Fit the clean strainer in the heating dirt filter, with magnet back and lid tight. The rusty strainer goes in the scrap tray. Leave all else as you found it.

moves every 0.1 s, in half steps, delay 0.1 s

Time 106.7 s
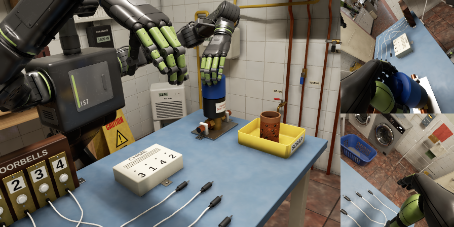C522 R491524367500600500580500440096t515488623i521606624m504606625r487607622l472604602e411523375 L530558472500600500552500586077t513498625i521406625m503405625r486412621l473411609e519532556

Lt502512499m501490500r501485500
Li500496500r501491500l499490495
Li500497500r500496500l499493497
Lr500498500
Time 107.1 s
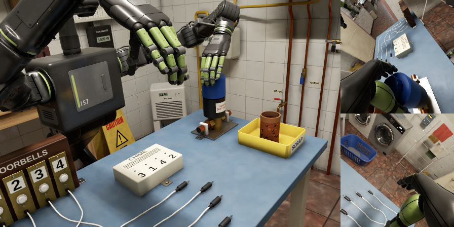C522 R491524367500600500580500440096t515488623i521606624m504606625r487607622l472604602e412523376 L530557472500600500552500586096t515510624i521397625m504395625r487397622l473401605e519532555

L498498502
hold
hold
L498498502500480500500
L498498502500452500500
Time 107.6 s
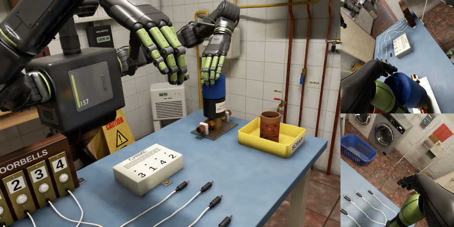C522 R491524367500600500580500440096t515488623i521606624m504606625r487607622l472604602e412523376 L530557472500600500552500586096t515511623i521397625m504395625r487395622l472397603e519532555

L498498502502428500500
L498498502502410500500
L496498498500402498500e479482536
L497498496500402498500
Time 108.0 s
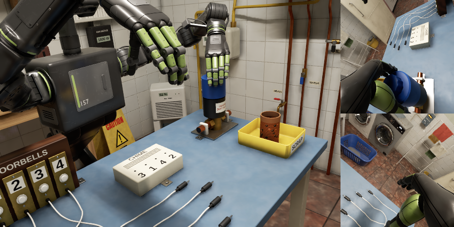C522 R491524367500600500580500440096t515488623i521606624m504606625r487607622l472604602e412523375 L530558472500600501504499600096t515511623i521397625m504395625r487395622l472397603e515531564

L497498496500402500500
L497498496500400500500e499464480
L499498496500398498500
L499498496500394498500e504442438
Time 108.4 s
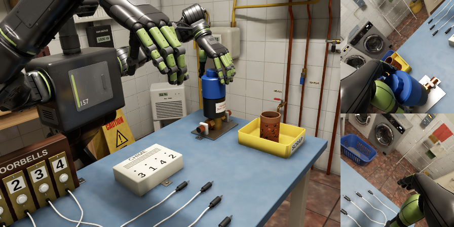C522 R491524367500600500580500440096t515488623i521606624m504606625r487607622l472604602e412523375 L529558471500600501444499583096t515511623i521397625m504395625r487395622l472397603e513525564

L499498496498390500500
L501496496500390500500
L500498498502390500500e493444398
L498500498502388500500e471424397
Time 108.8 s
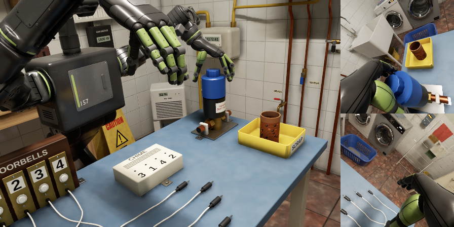C522 R491524367500600500580500440096t515488623i521606624m504606625r487607622l472604602e412523375 L530557470500600499400500507096t515511623i521397625m504395625r487395622l472397603e514513548

L500498498502388498500e455418397
L500496500500388498500e462448404
L500498500500390500500e469472411
L502500502500390500500
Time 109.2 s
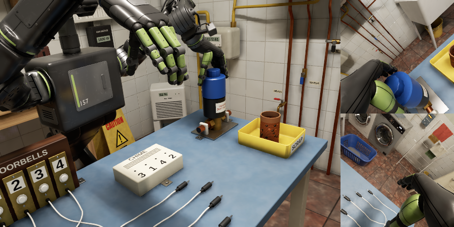C522 R491524367500600500580500440096t515488623i521606624m504606625r487607622l472604602e411523375 L530557470500600500428500431096t515511623i521397625m504395625r487395622l472397603e507499527

L501498504500396498500e486500434
L501500506500414500500e488500452
L499496506500436500500
L497498506500466500500
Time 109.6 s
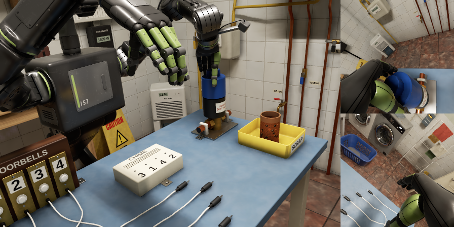C522 R491524367500600500580500440096t515488623i521606624m504606625r487607622l472604602e412523375 L531558470500600500496500400096t515511623i521397625m504395625r487395622l472397603e503498513

hold
L500498502
hold
Lt500490501i500506500m500507500r500507500l500504502
Lt500485501i500511500m500512500r500512500l500508504
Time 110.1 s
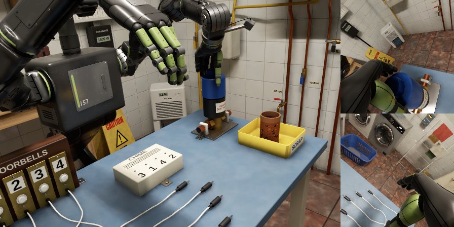C522 R491524367500600500580500440096t515488623i521606624m504606625r487607622l472604602e411523375 L531557471500600500511500401096t515511623i521397625m504395625r487395622l472397603e503499512

Lt500487500i500512500m500512500r500512500
Lt500490500i500511500m500512500r500512500
Lt500502500i500506500m500512500r500512500l500511503
Lt500496500i500501500m500499500r500505500l500508503
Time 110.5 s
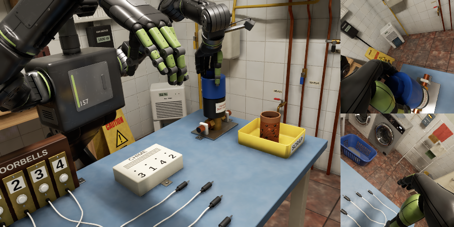C522 R491524367500600500580500440096t515488623i521606624m504606625r487607622l472604602e411523375 L531558471500600500511500401075t515498624i521409625m504408625r487409622l472404606e503499512

Lt501482500i500506501m500501500
Lt501469498i500511500m500503499r500498500
L498498502500506500500t502464496i499516500m500508499
L499498504500530500500i499518499
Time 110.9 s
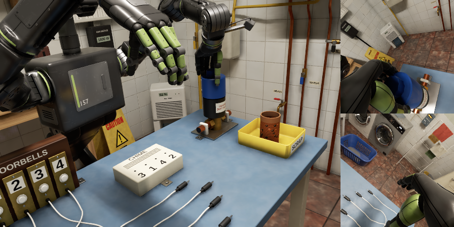C522 R491524367500600500580500440096t515488623i521606624m504606625r487607622l472604602e411523375 L531558471500600500511500401073t515497624i521409625m504408625r487414622l472412609e503499512

L499498506500560500500m501510499e491484521
L499498504498586500500
L499498504500602500500
L499498504500610500500e499486568
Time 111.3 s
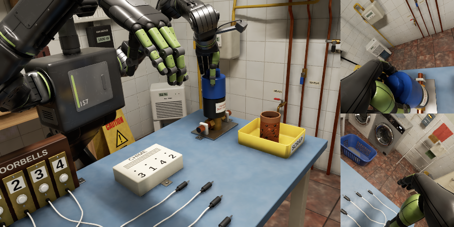C522 R491524366500600500580500440096t515488623i521606624m504606625r487607622l472604602e411523375 L531558470500600500471500404072t515496624i521409625m504409625r487414622l472412609e502496517

L501498504500612500500
L501498504500612500500
L501498504500612500500e513520600
L499498504500612500500
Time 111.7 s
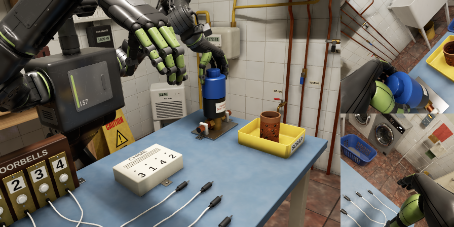C522 R490524367500600500580500440096t515488623i521606624m504606625r487607622l472604602e412523375 L530558470500600500410500457072t515496624i521409625m504409625r487414622l472412609e503495534

L499498504500612500500
L499498504500612500500e515566603
L499496504498610500500
L499496504498604502500t499467496
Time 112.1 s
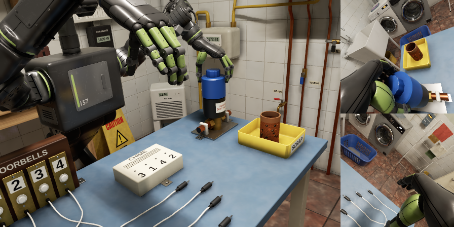C522 R491524367500600500580500440096t515488623i521606624m504606625r487607622l472604602e412523375 L530558470500600501407500538072t516496624i521409625m504409625r487414622l472412609e507505556

L498496502500600502500
L498496502500598500500e521570523
L498496502498598502500e530576504
L498496502498602502500e537574480
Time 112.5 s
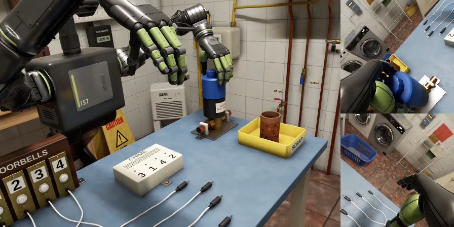C522 R491524367500600500580500440096t515488623i521606624m504606625r487607622l472604602e412523375 L530558471500600501450499587072t515495624i521408625m504408625r487414622l472412609e510521566

L498496502500608502500e538558456
L496496503500600502500
L496496501498584500500i499520500r500501500
L496496501498558500500t502469496r500504500
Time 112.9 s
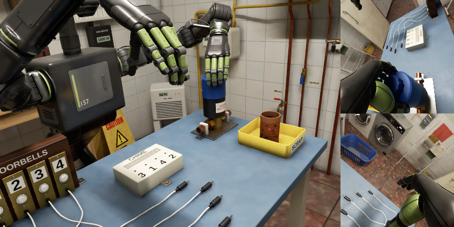C522 R491524367500600500580500440096t515488623i521606624m504606625r487607622l472604602e412523375 L530558471500600500532500595072t514495624i521408625m504408625r487413622l472412609e518533559

L496494501500526500500
hold
hold
Lt503476498i500515500m501508500
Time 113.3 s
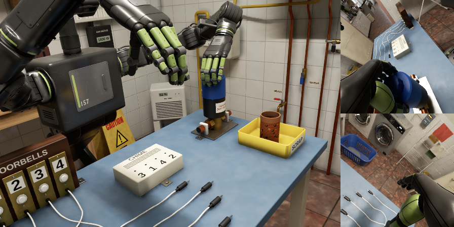C522 R491524367500600500580500440096t515488623i521606624m504606625r487607622l472604602e411523375 L530558471500600500556500583072t513495624i521408625m504408625r487414622l472412609e520534554

Lt501492500i500505500m500503500r500501500
Lt500501500i500499500m500499500r500499500l500499500
Lt500503500i500497500m500497500r500496500l500498499
L496496501t500504500i500495500m500495500r500494500l500495498
Lt502513499i500487499m500487500r500485500l500486494
Lt502513499i500490499m500490500
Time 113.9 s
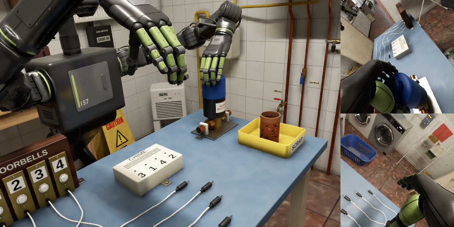C522 R491524367500600500580500440096t515488623i521606624m504606625r487607622l472604602e411523375 L530558471500600500556500583082t513500624i521403625m504403625r487409622l473411609e519533554

Lt501508499i500496500m500495500r501491500
Lr501495500
Ll500498499
hold
Lt501500500
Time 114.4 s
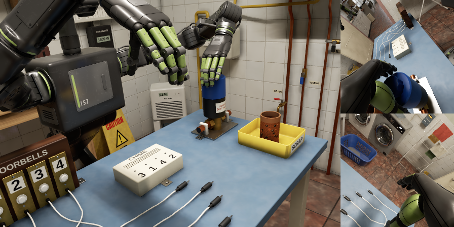C522 R491524367500600500580500440096t515488623i521606624m504606625r487607622l472604602e412523375 L530558471500600500555500583096t514511623i521395625m503395625r488395622l472397603e519533554

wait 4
L498498500500496500500
L498498502500472500500e491494523
L498498504500442498500
L496496503500418498500
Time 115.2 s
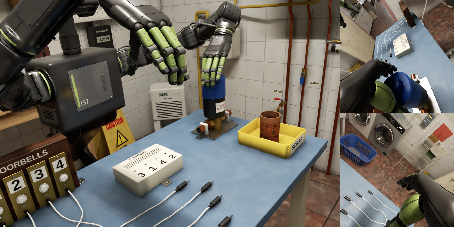C522 R491524367500600500580500440096t515488623i521606624m504606625r487607622l472604602e412523375 L530558471500600500548500588096t515511623i521396625m503395625r488395622l472397603e519533556

L496496501500406500500
L496498498500402500500
L497498496500402500500e486474514
L497498496500402500500
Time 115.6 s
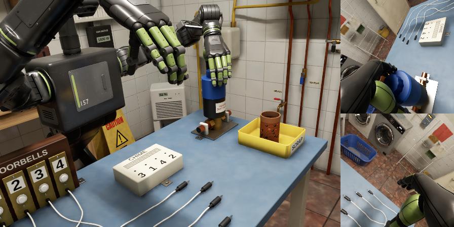C522 R491524367500600500580500440096t515488623i521606624m504606625r487607622l472604602e412523375 L530558472500600500483500599096t515511623i521396625m503395625r488395622l472397603e514531566

L497498496500400500500
L499498496500398500500
L499496496500394498500e507444432
L499498496500390498500
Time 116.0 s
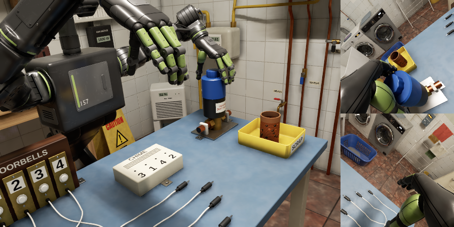C522 R491524367500600500580500440096t515488623i521606624m504606625r487607622l472604602e412523375 L529558471500600500427500568096t515511623i521396625m503395625r488395622l472397603e514523561

L499498496500388500500e500442401
L501498496502388500500e485430397
L500498498502390500500e463414396
L500498500502388500500e456424400
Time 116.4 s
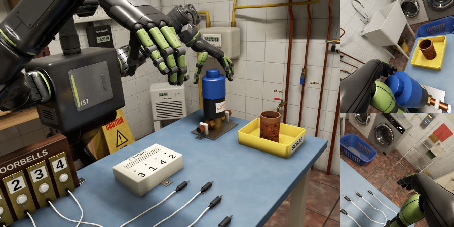C522 R491524367500600500580500440096t515488623i521606624m504606625r487607622l472604602e412523375 L530558470500600500401500483096t515511623i521396625m503395625r488395622l472397603e513510542

L500496502500388498500e460448402
L500496500500390498500e473476412
L502498500500390500500e478492421
L501500504500396500500
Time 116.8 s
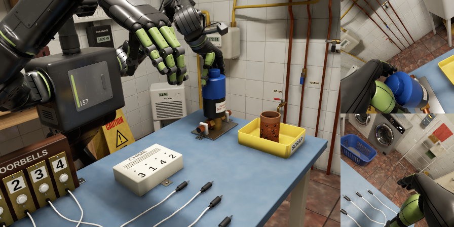C522 R491524367500600500580500440096t515488623i521606624m504606625r487607622l472604602e411523375 L530558470501600500438500421096t515511623i521396625m503395625r488395622l472397603e505498522

L499498506500412500500e497510457
L499498506500438500500e496504471
L499498506500470500500
L498498504500492500500
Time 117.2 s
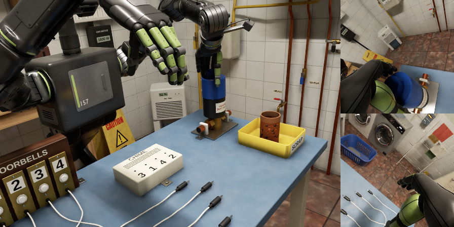C522 R491524367500600500580500440096t515488623i521606624m504606625r487607622l472604602e411523375 L531558470500600500506500400096t515511623i521396625m503395625r488395622l472397603e503499512

hold
hold
Lt500486501i500512501m501510500r500508500l500507504
Lt500484501i500514501m501512500r500511500l500509504
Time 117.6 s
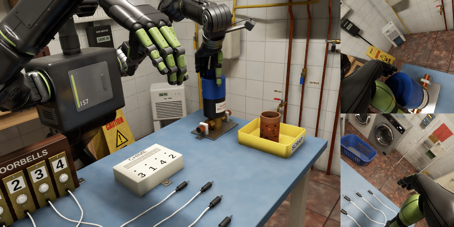C522 R491524367500600500580500440096t515488623i521606624m504606625r487607622l472604602e411523375 L531558471500600500514500401096t515510623i521396625m504396625r488395622l472397603e503499511

Lt499486501i500512500m500512500r500511499l500509504
Lt499492500i500510499m500512500r500511500l500507503
Lt500501500i500498500m500512500r500512500l500511502
Lt500489501i500503501m500501500r500505500l501504501
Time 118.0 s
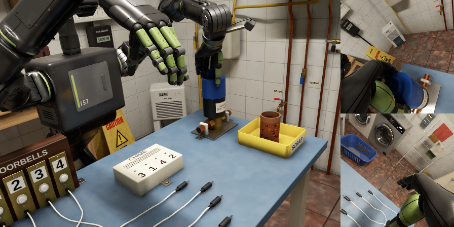C522 R491524367500600500580500440096t515488623i521606624m504606625r487607622l472604602e411523375 L531558471500600500513500401074t515499624i521409625m504409625r488411622l472409608e503499511

Lt501475500i500509501m500502500
Lt501463496i500516500m500505499l500497500
L500500502500512500500i500516500m500508499
L499500504500544500500t501468496i499518500m500510499
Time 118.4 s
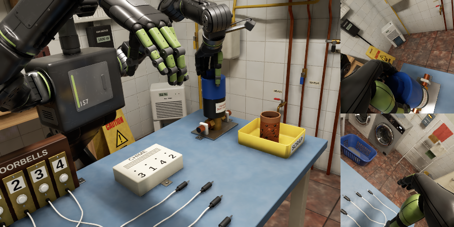C522 R491524366500600500580500440096t515488623i521606624m504606625r487607622l472604602e411523375 L531558470500600500512500401072t515495625i521408626m504408625r488413622l472411609e503499511

L499500504500576500500r500505500e492480529
L499500504500596500500t502469496
L499500504500604500500r500503500
L500500502500606500500r500499500e499490570
